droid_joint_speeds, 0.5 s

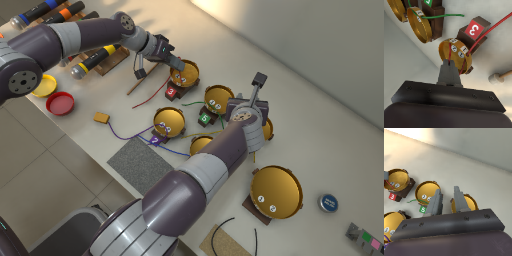R joints -2 69 -10 54 43 26 109, 785 -101 186, 70 32 -64, 56 -81 21, 30. L joints 6 76 -5 43 52 42 -20, 761 141 113, 56 -48 -68, -11 77 -63, 2. Torso joints 665. Camera 401 -199 749, 34 22 -91, 71 -69 10

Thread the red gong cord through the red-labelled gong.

[0.00, 0.00, 0.00, 0.00, 0.00, 0.00, 0.00, 0.68, -0.02, 0.01, 0.02, 0.01, 0.02, -0.04, -0.02, 1.00, 0.000]
